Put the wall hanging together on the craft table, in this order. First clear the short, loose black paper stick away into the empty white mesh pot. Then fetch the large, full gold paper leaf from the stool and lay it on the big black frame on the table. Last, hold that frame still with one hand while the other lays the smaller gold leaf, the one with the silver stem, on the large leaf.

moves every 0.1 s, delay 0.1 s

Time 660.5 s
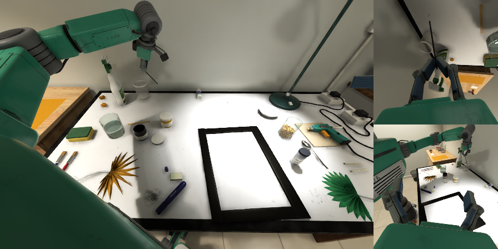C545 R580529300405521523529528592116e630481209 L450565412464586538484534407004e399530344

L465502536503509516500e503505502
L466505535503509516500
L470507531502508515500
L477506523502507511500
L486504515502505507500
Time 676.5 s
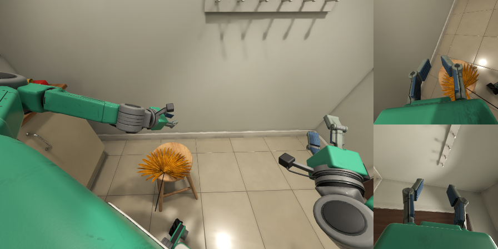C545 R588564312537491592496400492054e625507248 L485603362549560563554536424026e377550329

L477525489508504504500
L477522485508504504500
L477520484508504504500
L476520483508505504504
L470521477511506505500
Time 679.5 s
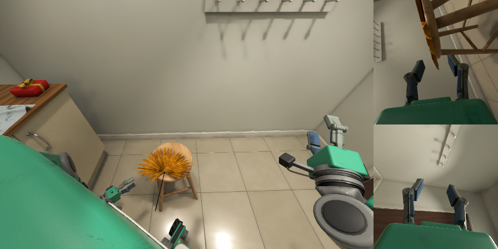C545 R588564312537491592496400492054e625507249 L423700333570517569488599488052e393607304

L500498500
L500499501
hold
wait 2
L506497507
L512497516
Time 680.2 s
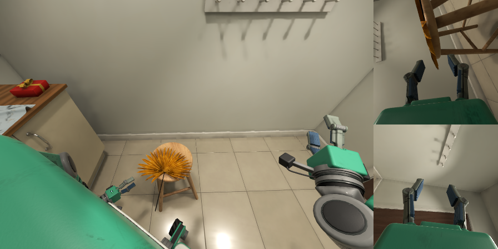C545 R588564312537491592496400492054e625507249 L423700334570517569488598488052e393606304

L517498521
L519498521
L520498520500499500500
L519498518
L516498516e505499505
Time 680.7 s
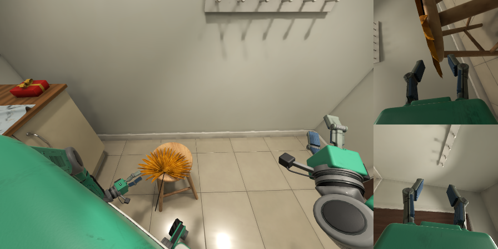C545 R588564312537491592496400492054e625507249 L433700345570517570488599488052e398606310

L512498512
L506498506
hold
L500498499
L500498499500500500460
hold
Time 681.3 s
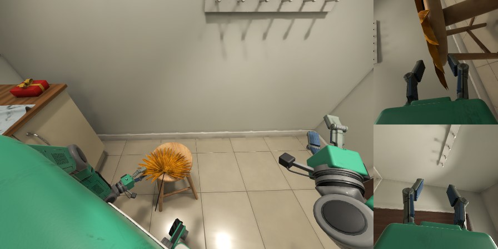C545 R588564312537491592496400492054e625507249 L437700349570517570488598488052e399605311

hold
hold
hold
hold
hold
hold
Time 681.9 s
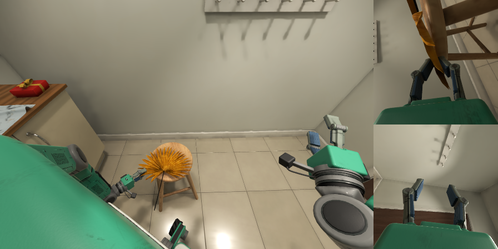C545 R588564312537491592496400492054e625507249 L437700349570517570488599488014e399605311

L501488499501500499500
L501477499
L500466500502500498497
L501459500504501497500
L504453501504501496500e478470512
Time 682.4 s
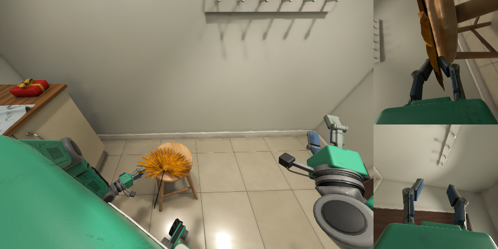C545 R588564312537491592496400492054e625507249 L437689349570514570490599490013e391595317

L504468501
L502488500
hold
L500498499500500500500
L501491499
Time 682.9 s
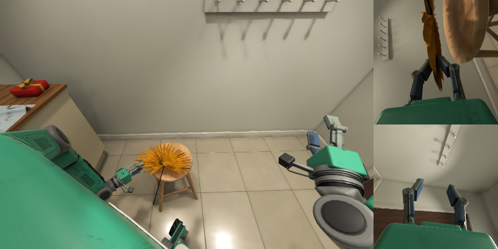C545 R588564312537491592496400492054e625507249 L438679350570511570493599492012e387590318

L501481500501500500500
L505471502501499499500
L512463503501499498500
L520457506502500498500
L525453508502500499500e486473504
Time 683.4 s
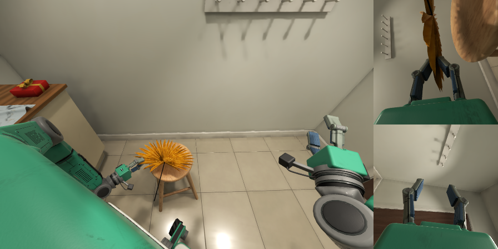C545 R588564312537491592496400492054e625507249 L442666351570509571494600493011e381578322

L528452509502499499500e486474502
L528452508503499498500
L528451509
L528451509502500498500
L528452508502500498500
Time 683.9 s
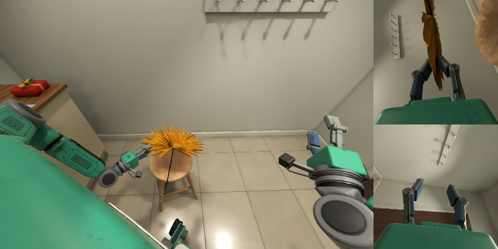C545 R588564312537491592496400492054e625507248 L457640356569505573496600496011e375565323

L528452508502499498500
L528452509502499498500
L528452509503499498500
L528452509503499498500e499492502
L528452508502500498500
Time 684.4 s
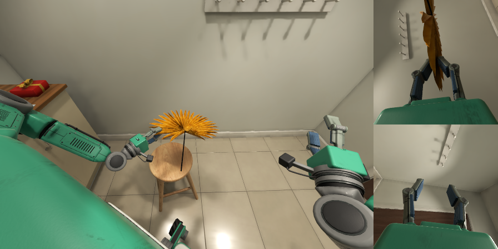C545 R588564312537491592496400492054e625507249 L473615362567500574500600500011e373558324

L528451508502500498500
L528451509502499498500
L528452508502499498500
L528452508502499498500
L528452508502499498500
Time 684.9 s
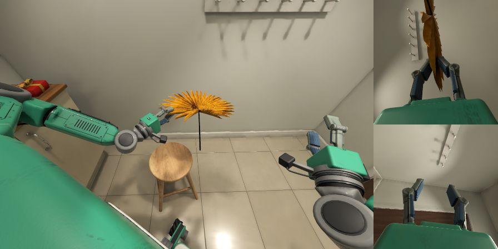C545 R588564312537491592496400492054e625507249 L488589367566496575503600503011e377554329

L527454508502499499500e514497513
L524458507502499499500
L520464505
L515472504501500499500
L511481502501500499500
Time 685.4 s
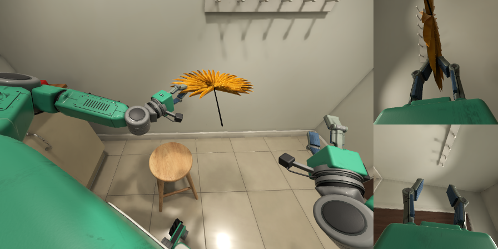C545 R588564312537491592496400492054e625507248 L500569371565493576504600506011e383551334

L506489500
L502494499
hold
hold
L500499499
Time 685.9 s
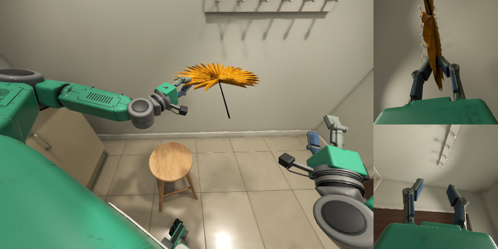C545 R588564312537491592496400492054e625507248 L503564372565492576505600506011e385550336

hold
B499500501
B495500507
B487500517
B478499528
B471498538
B464498547
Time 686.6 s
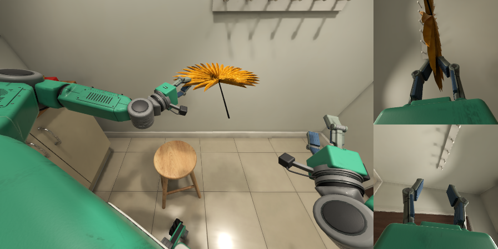C545 R588564312537491592496400492054e624507248 L502564372565492576505600506011e385550335

B458498555
B452497563
B447495569
B444495573
B442495576
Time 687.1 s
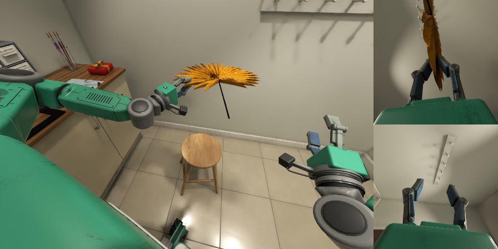C545 R588564312537491592496400492054e625507248 L503564372565492576505600506011e386550335

B441495578
B440494579
B441495577
B444495574
B447496570
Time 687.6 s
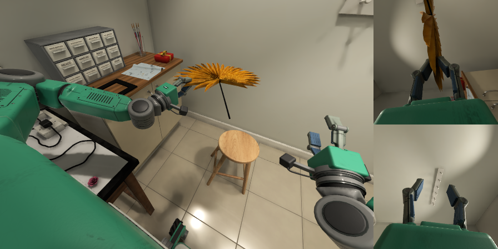C545 R589564312538491592496400492054e624507249 L503564372565492576505600506011e382550330

B451496564
B456497557
B463498549
B470499540
B478499530
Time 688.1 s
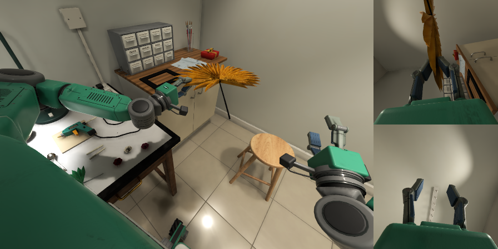C545 R589564312538491592496400492054e626507248 L503564372565492576505600506011e386550336

B486499520
B493500509
B496502506
B494507512
B489514523
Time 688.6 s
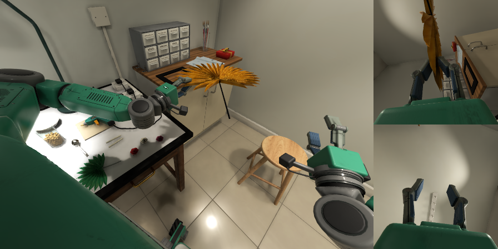C545 R588564312538491592497400492054e624507248 L503564372565492576505600506011e385550336

B483520533
B478526543
B473530551
B468534559
B464537566
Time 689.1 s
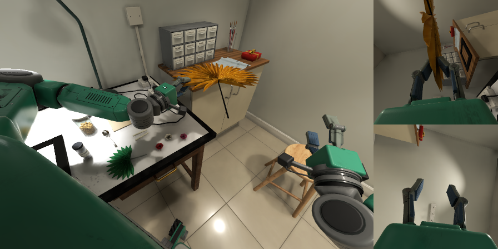C545 R587564312537491592497400492054e623507249 L502564373565492576505600506011e383550336

B462539572
B460541576
B459543578
B458544578
B458543578
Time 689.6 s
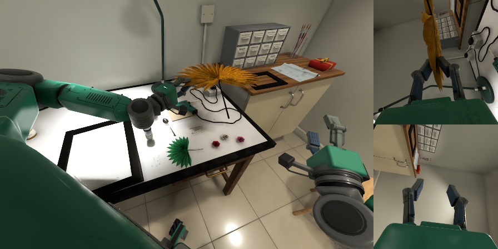C545 R588564312537491592496400492054e624507248 L502564372565492576505600506011e385550336

B459542576
B462540572
B464537567
B468534561
B472530554
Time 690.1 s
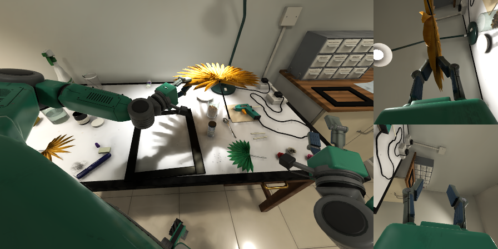C545 R589564312538491592496400492054e623507250 L503564372565492576505600506011e382550333

B477526546
B481521536
B487515526
B492508515
hold
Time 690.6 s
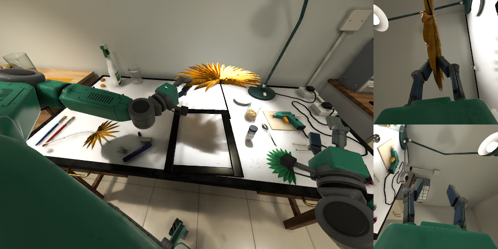C545 R589564311538491592496400492054e627507247 L504564372565492576505600506011e388550336

hold
hold
hold
hold
hold
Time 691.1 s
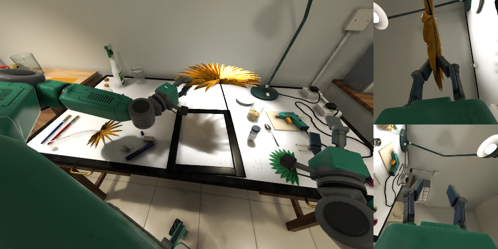C545 R589564312537491592497400492054e625507248 L503564372565492576505600506011e386550336

hold
hold
hold
L499506493500499500500
L498516486500498500500
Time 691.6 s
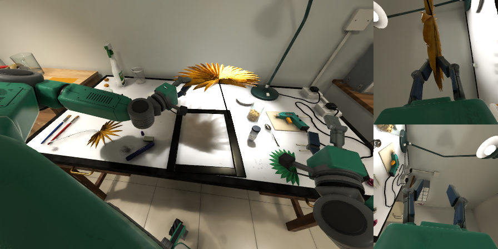C545 R588564312537491592496400492054e625507248 L503564372565492576505600506011e385550336

L498526480501497500500
L498533477501497500500
L496539475500497500500
L495545475498496501500
L494549478496497503500e509526498
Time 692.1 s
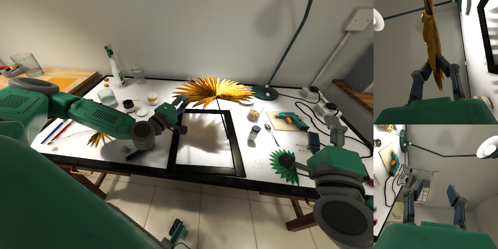C545 R588564312537491592496400492054e625507248 L501580362561492579505600507011e389559337

L494551482493499506500e504522495
L493551487491500507500
L494546490490500507500
L497533493488500509500
L498520496486500511500
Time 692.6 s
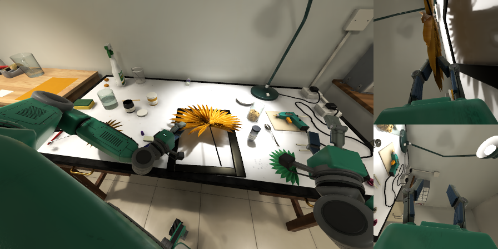C545 R588564312537491592496400492054e625507248 L497608354559508580495600493011e392569335

L499512497487500510500
L500508497489500508511
L500506498492500506500
L500503499494500504500
hold
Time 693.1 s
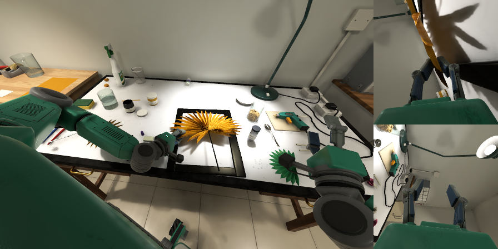C545 R588564312537491592496400492054e624507249 L497616353555534576480594473011e393566337

L500498499
hold
hold
R495505498497499501494 L501497499497500503509
R488512497493497502485 L501495500493500505524
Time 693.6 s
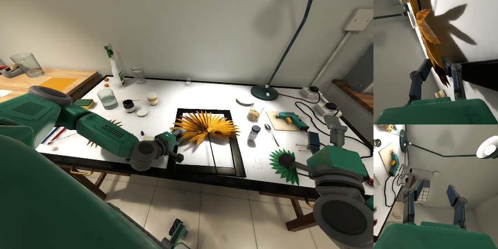C545 R588564312537492592497400493054e624507249 L496617353554538575477592469026e392565337

R482519496489496502500 L501494501489500508500
R478525496486495503476 L500494499487501510508
R476528496484494504500 L496495494488501509500
R476529496484494504491 L493499489490500507500e497493500
R476528495484494503500 L491506488492500506500
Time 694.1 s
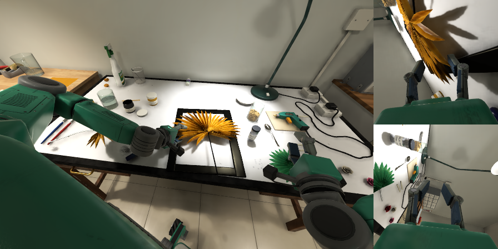C545 R577577311529516594502401517025e622509252 L495615352548560564464580452052e392557339

R478526494484494503491 L491509491493500505500
R480524493484494504500 L493500499493498501500
R481524493483494504494 L494490506492496498496
R483524495483494504500 L486485511492496497500
R484524497484494503495 L477486513493496497494
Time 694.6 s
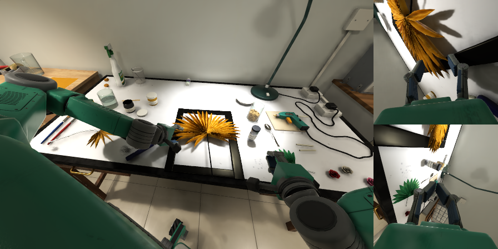C545 R565592308517546587504411546003e619510256 L491614351544570556464571439052e389554338

R484529499484494503500 L472488513495496496500
R483534502484495504500 L471489513495497496500
R487535504485495504500 L469489510495497497500
R492532505486495503500 L467490507495497497497
R496523504489496502500 L466490504496497497500
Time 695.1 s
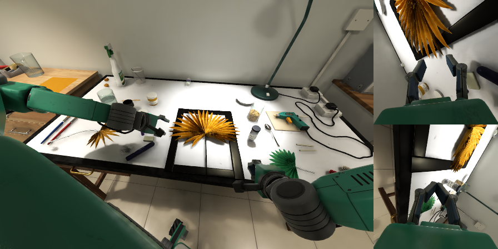C545 R557612310504572569503431572000e615514260 L473609358545573551474565429043e368544321

R499514504493497502500 L464489503495497497497
L457486500493496496500
R501500499e501500500 L451483496492495495497e469484445
R500499498500500500500 L448481490491494494500
L449481486490494495497
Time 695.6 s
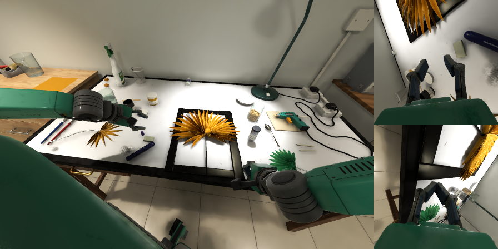C545 R557616311501576565502435576000e615515261 L452602358548575545484558420037e355538300

R501499499 L451482488490494495500
L452484492490494494497
L451490501490494494500
L451496510490494494497
L451505512489494493500
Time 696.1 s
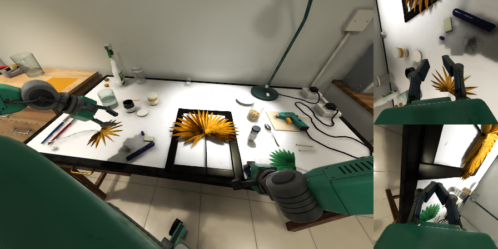C545 R557616311501576565502435576000e615515261 L424595356551578537500543410029e348530271

L451512510489494493497
L453520506490494494500
L456525504491494495497e500510504
L460527503491495495500e500510508
L464526502491495495500e500511509
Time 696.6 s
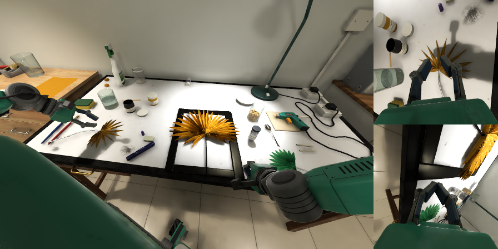C545 R557616311501576564502436576000e615515261 L396608361558577527516522404022e347537268

L472520501493496497500e500509511
L482513500496497498500e501506508
L492505500
hold
hold
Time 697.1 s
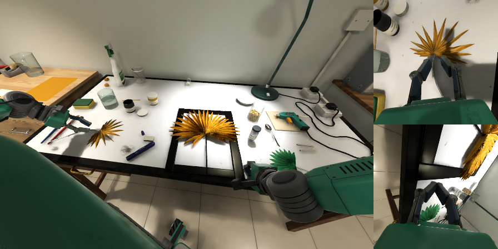C545 R557616311501576564502436576000e615515261 L387614361560576525521515403022e347539270

hold
R492502494 L496504502
R485506489 L492509505499499501500
R486507490 L492511506
R492505494500500500500 L496510504
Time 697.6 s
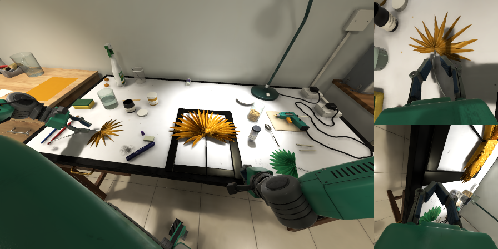C545 R553618309501577564502436577000e613517263 L385617363559577524521514403022e347540272

R496505496 L499508503
R499505498 L500507502501500501485
R501506499 L501503500
R501505499 L501500499500500500500
R500502498
